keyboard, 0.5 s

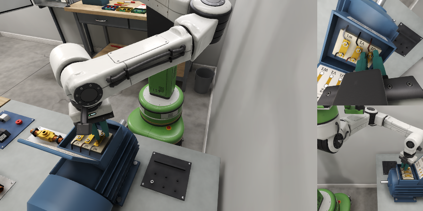R -168 405 285, 0 100 0, 92 0 39, 16. Base. Camera 664, 0 71 70, 100 0 0

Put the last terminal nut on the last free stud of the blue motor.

> d1 r18 q1 z2
